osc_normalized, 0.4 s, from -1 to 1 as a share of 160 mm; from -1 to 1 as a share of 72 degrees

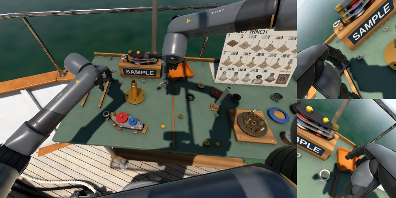R 581 -187 164, 0 0 -100, 91 -42 0, 71, tips 17 -13 122, 29 105 124, 6 44 75, -13 40 67. L 635 126 92, -1 2 -100, -94 34 2, 68, tips 16 -4 124, 27 -89 125, 6 -89 125, -13 -40 66. Base. Head -10 54. Camera 122 -12 609, 58 -10 -81, -17 -99 0

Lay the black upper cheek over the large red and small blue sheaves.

[0.000, 0.000, 0.000, 0.000, 0.000, 0.000, -0.47, 0.000, 0.000, 0.000, 0.000, 0.000, 0.000, 0.000, 0.000, 0.000, 0.000, 0.000, 0.000, 0.493, 0.271, -0.095, -0.007, 0.000, 0.061, -0.43, 0.000, 0.000, 0.000, 0.000, 0.000, 0.000, 0.000, 0.000, 0.000, 0.000, 0.000, 0.000, 0.000, 0.000, 0.000, 0.000, 0.000]
